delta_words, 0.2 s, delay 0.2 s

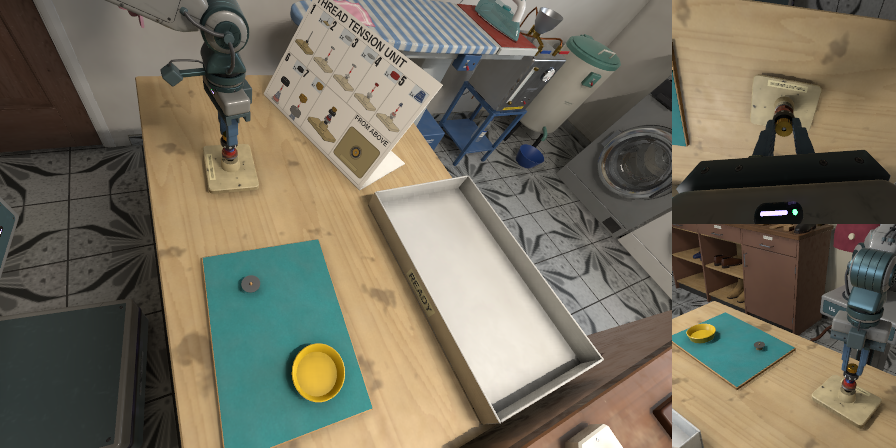R -117 488 531, 0 100 0, -55 0 84, 24. Camera 598, 19 81 56, 97 -23 0

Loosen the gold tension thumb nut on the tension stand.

R right 0 ccw 12 close 11
